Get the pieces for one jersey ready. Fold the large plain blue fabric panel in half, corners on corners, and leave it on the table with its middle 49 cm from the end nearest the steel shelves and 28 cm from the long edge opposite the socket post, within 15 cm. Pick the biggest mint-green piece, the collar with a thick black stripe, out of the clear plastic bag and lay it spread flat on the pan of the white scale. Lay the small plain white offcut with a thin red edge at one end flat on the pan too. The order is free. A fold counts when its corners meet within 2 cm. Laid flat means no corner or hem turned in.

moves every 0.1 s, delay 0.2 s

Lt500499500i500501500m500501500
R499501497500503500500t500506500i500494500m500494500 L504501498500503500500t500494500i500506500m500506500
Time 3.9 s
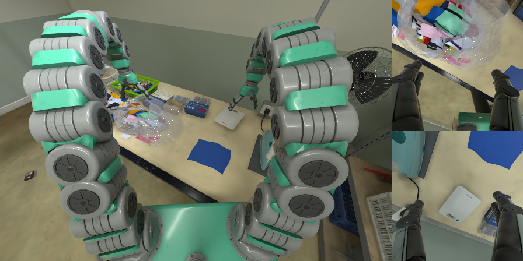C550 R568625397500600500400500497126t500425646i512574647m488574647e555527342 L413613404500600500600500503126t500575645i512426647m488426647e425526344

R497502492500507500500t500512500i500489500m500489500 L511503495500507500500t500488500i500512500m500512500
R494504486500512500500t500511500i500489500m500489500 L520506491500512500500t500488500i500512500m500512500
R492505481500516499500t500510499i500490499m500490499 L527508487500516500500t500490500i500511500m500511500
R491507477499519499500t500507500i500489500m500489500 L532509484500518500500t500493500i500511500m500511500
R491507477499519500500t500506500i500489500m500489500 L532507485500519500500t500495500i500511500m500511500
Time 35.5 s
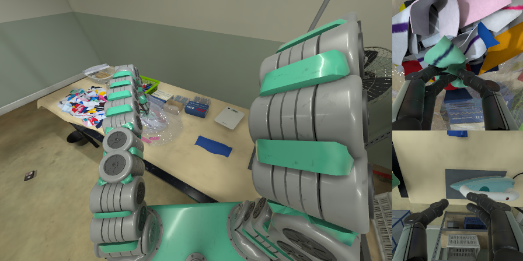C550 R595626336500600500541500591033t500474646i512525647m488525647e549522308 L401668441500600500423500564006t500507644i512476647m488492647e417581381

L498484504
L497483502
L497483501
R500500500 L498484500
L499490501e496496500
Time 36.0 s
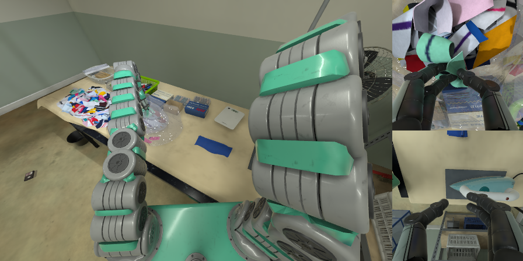C550 R595626336500600500541500591033t500474646i512525647m488525647e549522308 L400661443500600500423500564006t500507644i512476646m488492647e418583383

hold
hold
hold
hold
hold
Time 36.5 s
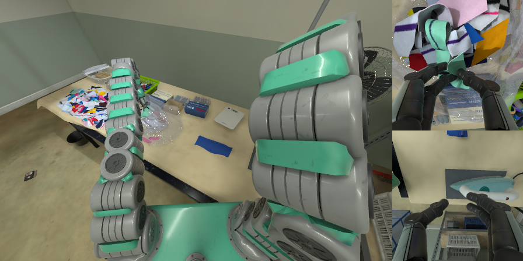C550 R595626336500600500541500591033t500474646i512525647m488525647e549522308 L399657443500600500423500564006t500507644i512476646m488493647e416582383

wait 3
Li500502501
Li500505499
hold
Li500505499
Li500505499
Li500505499
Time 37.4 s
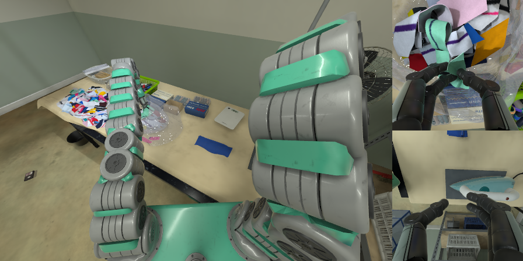C550 R595626336500600500541500591033t500474646i512525647m488525647e549522308 L399657443500600500423500564004t500507644i512479646m488493647e416582383

Li500505499
Li500505498
Li500505498
Li500505498
Li500505498
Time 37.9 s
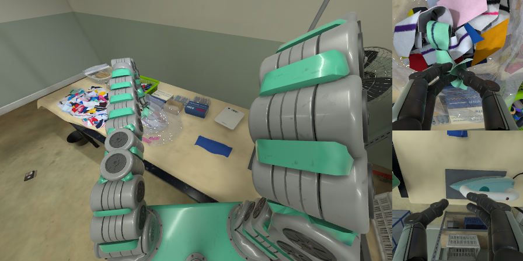C550 R595626336500600500541500591033t500474646i512525647m488525647e549522308 L399657443500600500423500564001t500507644i512485645m488492647e416582383

hold
Li500505499
Li500504499
L499496499500499500500i500504499
L498490498500498500500i500505498
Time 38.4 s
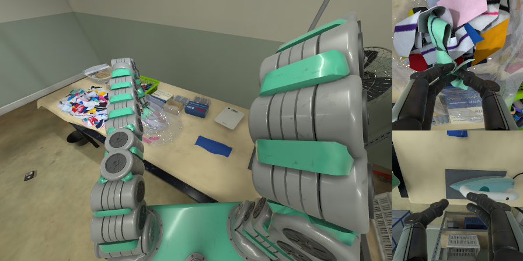C550 R595626336500600500541500591033t500474646i512525647m488525647e549522308 L399657443500600500423500564000t500507644i512488644m488492648e416582383

L497482496500496500500
L496475495500495500500e493484495
L496470494500494500500e493481494
L496468492500494500500i500505498e495481493
L499466491500493500500
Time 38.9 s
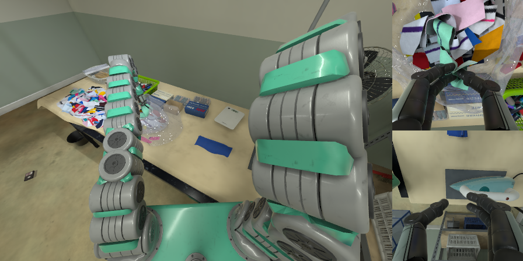C550 R595626336500600500541500591033t500474646i512525647m488525647e549522308 L398651442500600500420500560000t500507644i512489643m488491648e415577381

L499464488499493500500
L500462486499493500500
L500461485499494500500
L501462485500494500500
L501465486499494499500
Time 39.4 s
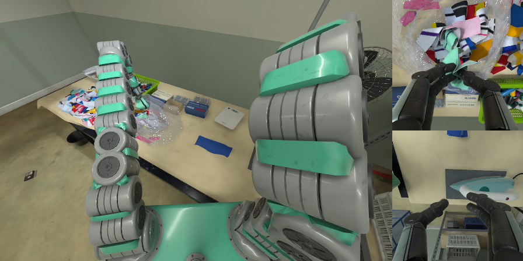C550 R595626336500600500541500591033t500474646i512525647m488525647e549522308 L397633436500600500414500550000t500507644i512490643m488491648e415564376

L501472489499495499500
L500484494499497500500
L501494497
hold
hold
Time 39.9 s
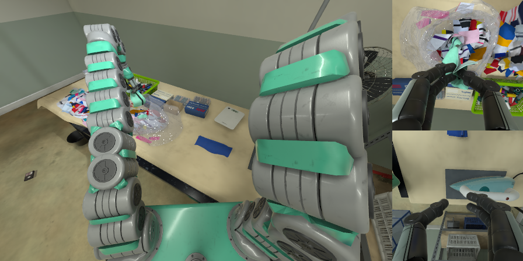C550 R595626336500600500541500591033t500474646i512525647m488525647e549522308 L398617430500600500410500543000t500507644i512490643m488491648e415553370

hold
hold
hold
hold
hold
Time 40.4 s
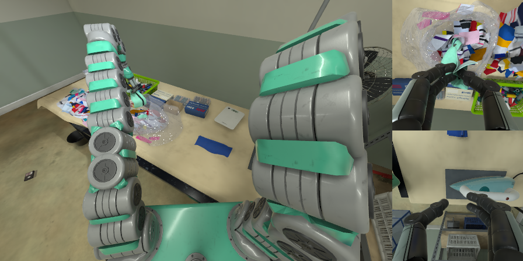C550 R595626336500600500541500591033t500474646i512525647m488525647e549522308 L398617430500600500409500542000t500507644i512490643m488491648e415553371

hold
hold
hold
hold
hold
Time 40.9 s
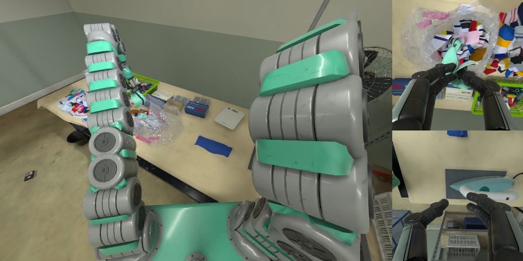C550 R595626336500600500541500591033t500474646i512525647m488525647e549522308 L398617430500600500409500542000t500507644i512490643m488491648e415553371

hold
hold
hold
hold
hold
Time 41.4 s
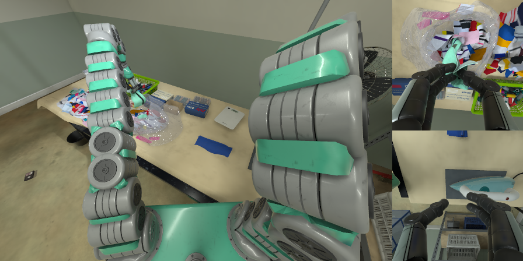C550 R595626336500600500541500591033t500474646i512525647m488525647e549522308 L398617430500600500409500542000t500507644i512490643m488491648e415553371

hold
hold
hold
hold
hold
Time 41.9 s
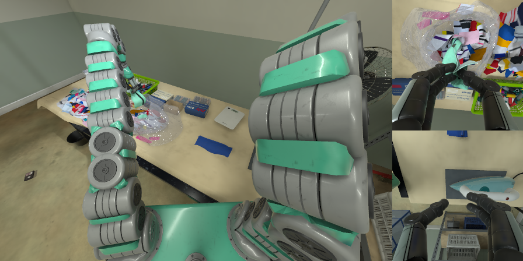C550 R595626336500600500541500591033t500474646i512525647m488525647e549522308 L398617430500600500409500542000t500507644i512490643m488491648e415553371

hold
hold
hold
hold
hold
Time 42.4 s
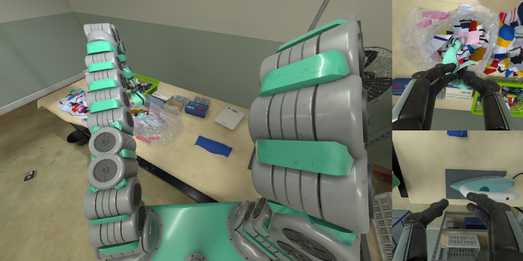C550 R595626336500600500541500591033t500474646i512525647m488525647e549522308 L398617430500600500409500542000t500507644i512490643m488491648e415553371

hold
L507500494501502500500e508486490
L514500487501505500500e514473481
L522500480501507501500e516467474
L525500476501508501500e516468470
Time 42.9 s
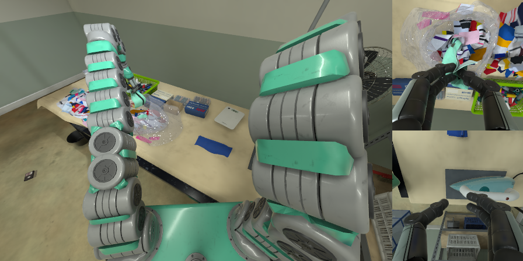C550 R595626336500600500541500591033t500474646i512525647m488525647e549522308 L398617430500600500410500543000t500507644i512490643m488491648e417551369

L530501473502509501500e516472468
L533501470502510501500e513475465
L536501468502512501500e510476464
L538501467501513501500
L542501466502513500500
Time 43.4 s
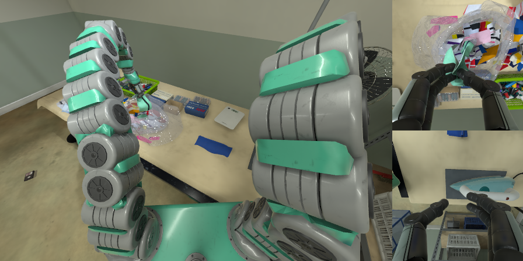C550 R595626336500600500541500591033t500474646i512525647m488525647e549522308 L412618417498600504417496556000t500507644i512490643m488491648e424536353

L544502466502513500500
L547503468502514500500
L549506474501515501500
L551507479502515501500
L552509485502514500500
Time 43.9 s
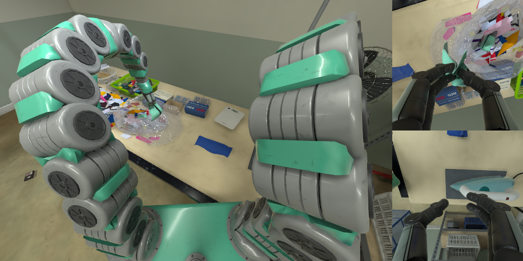C550 R595626336500600500541500591033t500474646i512525647m488525647e549522308 L434619400498599510433491574000t500507644i512490643m488491648e431525335

L554511490502514500500
L554512495502514500500
L554514497502514501500
L554514500502514500500
L554514501503513500500
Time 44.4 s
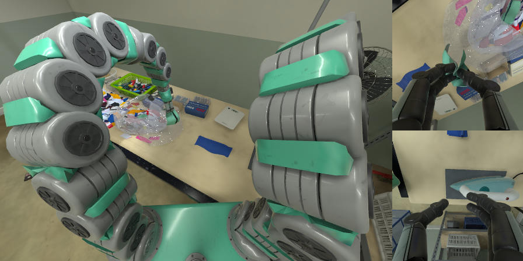C550 R595626336500600500541500591033t500474646i512525647m488525647e549522308 L461624393498599514455486588000t500507644i512490643m488491648e447523330

L554514501503513500500
L555514501503513501500
L555514501503514501500
L555515501503514501500
L554515500503514500500
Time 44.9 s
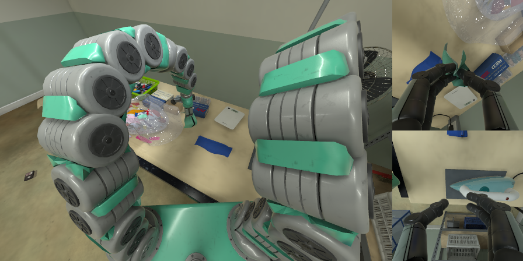C550 R595626336500600500541500591033t500474646i512525647m488525647e549522308 L490631392500598519477482596000t500507644i512490643m488491648e466528332

L554515500503513500500
L554515501503513500500
L555515502503514500500
L555515502503514500500
L555514502504514500500
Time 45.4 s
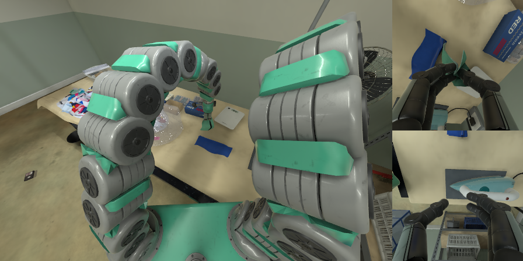C550 R595626336500600500541500591033t500474646i512525647m488525647e549522308 L518639392503597523501477597000t500507644i512490643m488491648e486535333

L554515501504513501500
L553515501504514501500
L543511502503511500500
L524507501502506500500
L509503501
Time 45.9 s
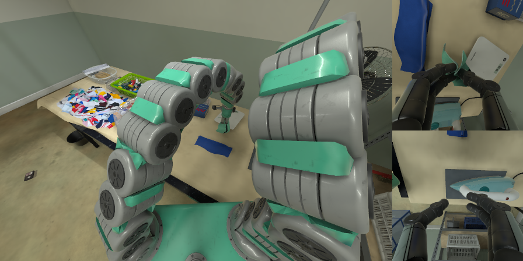C550 R595626336500600500541500591033t500474646i512525647m488525647e549522308 L546646392507596526526473593000t500507644i512490643m488491648e506544334

hold
L500499501500500499500
hold
L500500500
hold
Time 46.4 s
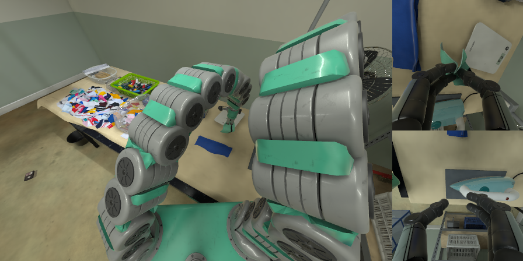C550 R595626336500600500541500591033t500474646i512525647m488525647e549522308 L552648393509596527530471591000t500507644i512490643m488491648e511547334

hold
hold
hold
L501506504502500499500
L503512509503500499500
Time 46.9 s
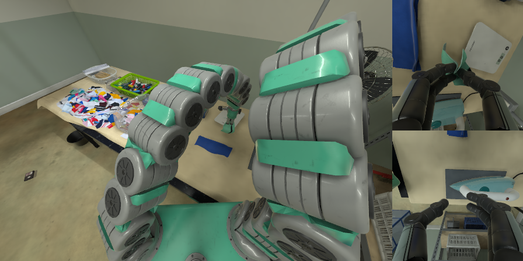C550 R595626336500600500541500591033t500474646i512525647m488525647e549522308 L552648393509596527530471591000t500507644i512490643m488491648e511547334

L504518514504500499500i500504498
L506521518506500498500
L508520522508500497500
L508518525509500497500
L508515527510500497500
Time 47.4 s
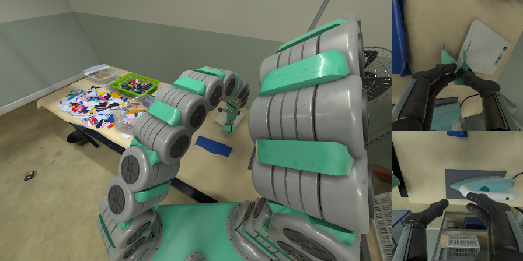C550 R595626336500600500541500591033t500474646i512525647m488525647e549522308 L555654398511594533530466589000t500507644i512491643m488491648e513552336

L508512527510500497500
L509511528509500496500
L509512529509500496500
L508513529508500497500
L509513528508500497500
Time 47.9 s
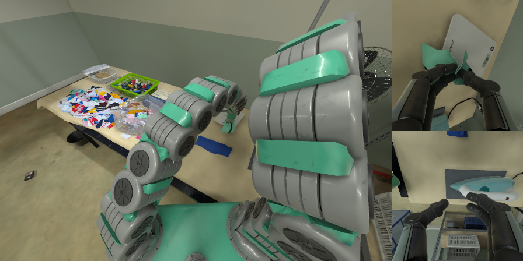C550 R595626336500600500541500591033t500474646i512525647m488525647e549522308 L559661412515587546528451583000t500507644i512491643m488491648e518562340

L509513527508500497500
L508515526507500498500
L506515521505500498500
L505511515i500504499
L503510510
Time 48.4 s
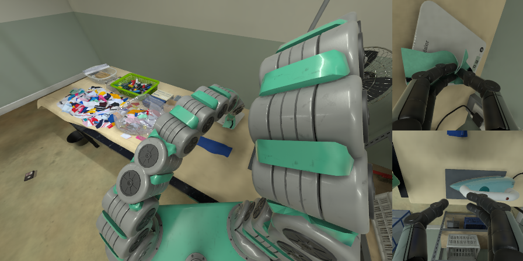C550 R595626336500600500541500591033t500474646i512525647m488525647e549522308 L564668426518581556526441576000t500507644i512491643m488491648e521574346

L502512508
hold
L500503502i500505498
hold
hold
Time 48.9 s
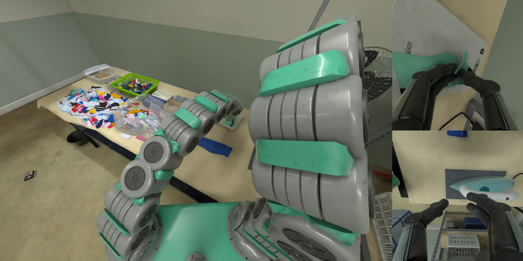C550 R595626336500600500541500591033t500474646i512525647m488525647e549522308 L566674431519579558525439575000t500507644i512491643m488491648e522581350

hold
Lt500509501i500493504m500493498
Lt500517502i500486505m500486498
Lt500522501i500482504m500482498
Lt500512500i500489501m500489500
Lt500503500i500496500m500496501
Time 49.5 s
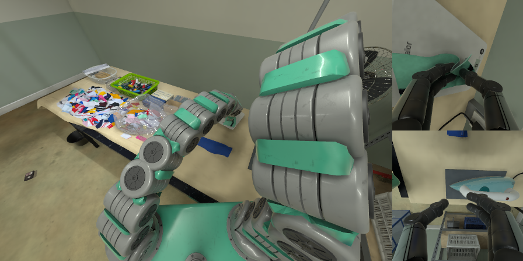C550 R595626336500600500541500591033t500474646i512525647m488525647e549522308 L566674432520579558525438575011t500514645i512486646m488487646e522581350

Lt500498500i500501499
hold
hold
L500498500t500499500
L500494500
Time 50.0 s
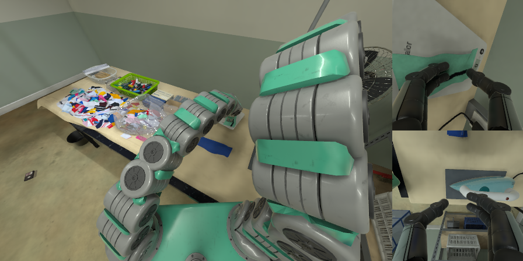C550 R595626336500600500541500591033t500474646i512525647m488525647e549522308 L566674432520579558525438575031t500525646i512477647m488477647e522581350

L499485498
L497474495
L494466491
L492460488
L493462489
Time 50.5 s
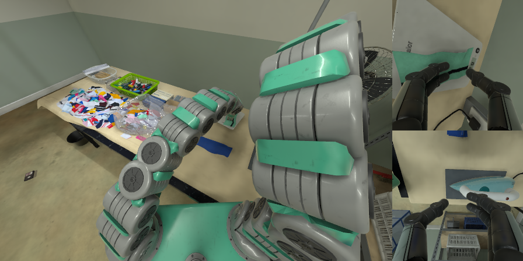C550 R595626336500600500541500591033t500474646i512525647m488525647e549522308 L565668431520579559525438575030t500524645i512477646m488477647e521576348

L497477493
L499491497
hold
hold
L488499495499498500500t500501500i500499500m500499500
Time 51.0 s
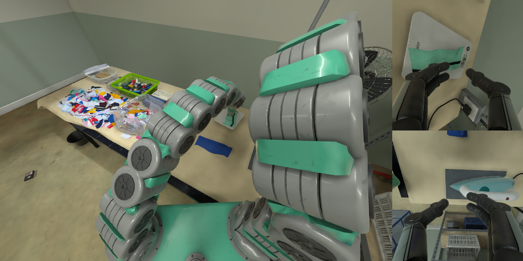C550 R595626336500600500541500591033t500474646i512525647m488525647e549522308 L562654426520579559525438575030t500524645i512477646m488477647e518564343

L475498490497495499500
L461497486496492499500
L454497483495491498500
L449497480494490498500
L447496479494489498500
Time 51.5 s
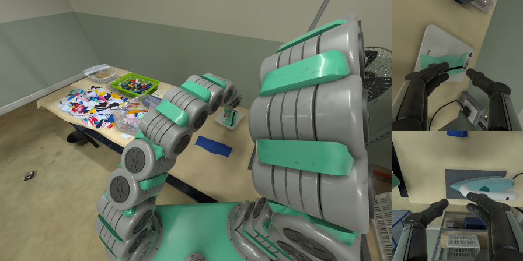C550 R595626336500600500541500591033t500474646i512525647m488525647e549522308 L553653423517580557519440578032t500525646i512476646m488476647e513559341

L447498479494489499500
L447496480494489499500
L448497480493489498500
L448496480493489498500
L448498480493489498500
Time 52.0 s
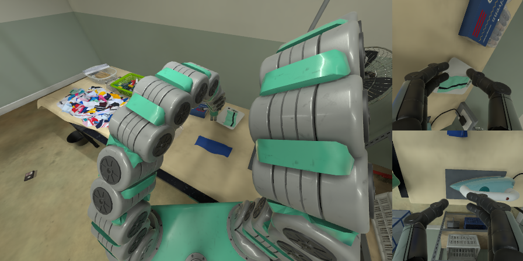C550 R595626336500600500541500591033t500474646i512525647m488525647e549522308 L526652412510584553502447585032t500525646i512476646m488476647e499548335

L447497480494489499500
L447496480494489499500
L447496481494490498500
L447497480493490498500e463487494
L447497480494489498500e465488493
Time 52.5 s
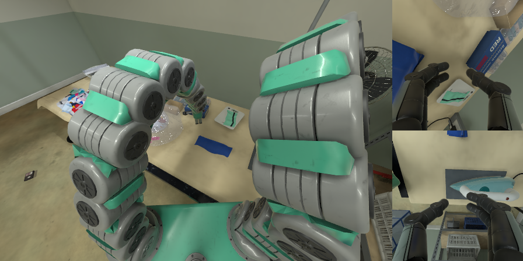C550 R595626336499600500541500591033t500474646i512525647m488525647e549522308 L499650402504589546484455588032t500525646i512476646m488476647e481540331

L448497481494489499500
L447497480494489499500
L447496480494489498500
L447496480494489498500
L446497481493489499500
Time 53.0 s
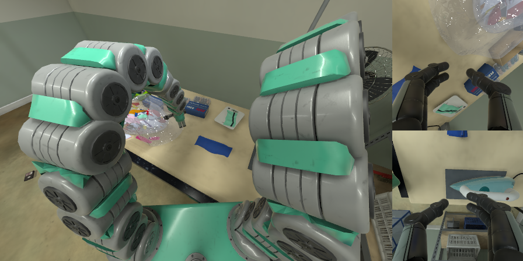C550 R595626336499600500541500591033t500474646i512525647m488525647e549522308 L471649391500593537466465587032t500525646i512476646m488476647e462534328

L446498481493489499500
L445498482494489498500
L445498484494488498500
L444498486493487498500
L444500489493487499500
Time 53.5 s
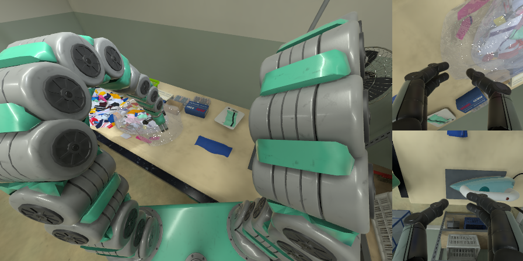C550 R595626336499600500541500591033t500474646i512525647m488525647e549522308 L444648381498596528449475582032t500525646i512476646m488476647e439531323

L443502494494488499500
L442503498494489499500e462506505
L443506504495489499500e463509510
L444509509495489499500e465514515
L446511517495489499500
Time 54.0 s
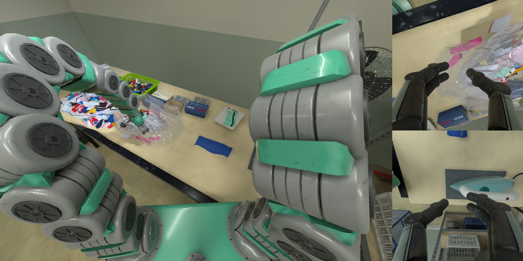C550 R595626336500600500541500591033t500474646i512525647m488525647e550522308 L415648376497599517432486572032t500525646i512476646m488476647e416532322

L448513520495490499500
L449516524495489499500
L450518524495489500500
L454524524495489500500
L460526521495490500500
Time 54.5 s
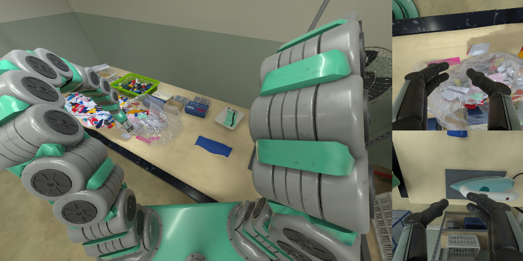C550 R595626336500600500541500591033t500474646i512525647m488525647e549522308 L388654384500600507419496559032t500525646i512476646m488476647e397542333

L475519514
L488509507
L497501503501499502500
hold
hold
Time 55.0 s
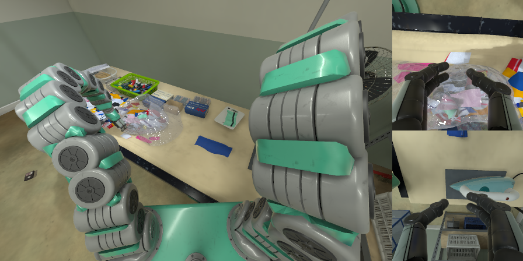C550 R595626336500600500541500591033t500474646i512525647m488525647e549522308 L372663392501600499413501548032t500525646i512476646m488476647e389555345

hold
hold
hold
hold
hold
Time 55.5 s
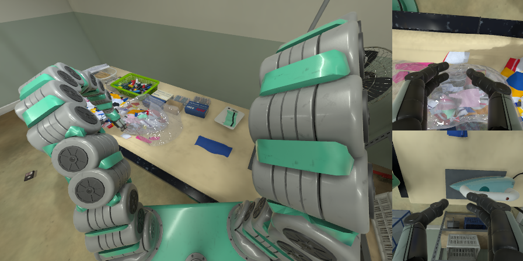C550 R595626336500600500541500591033t500474646i512525647m488525647e549522308 L372663392500600500412500548032t500525646i512476646m488476647e390555345

L499514500
L498528500
L498535500
L498534500
L499526500
L500517500
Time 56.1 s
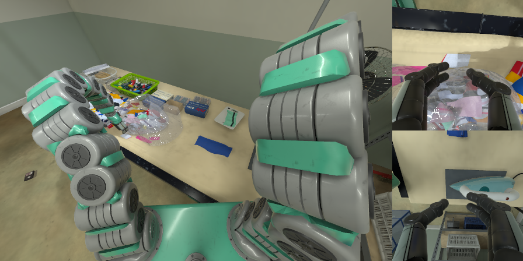C550 R595626336500600500541500591033t500474646i512525647m488525647e549522308 L371672393500600500412500548032t500525646i512476646m488476647e388561348

L500512500
L500511500
L500507499
L501503499
hold
